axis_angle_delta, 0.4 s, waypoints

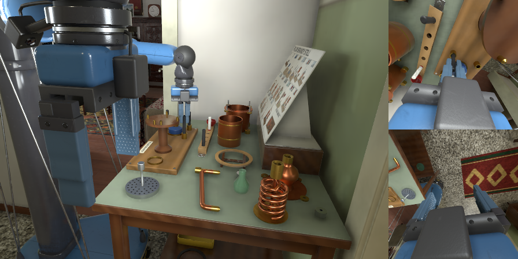R 478 -541 1042, 0 0 -100, 0 -100 0, 94. L 414 118 876, 0 1 -100, -97 -26 0, 11. Base. Camera 613 -764 1176, -17 92 -35, 98 19 2

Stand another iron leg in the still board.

right position: 0.0 0.0 0.0
left position: -0.1 0.0 -1.2; gripper: 0.7
base: 0.0 0.0 0.0
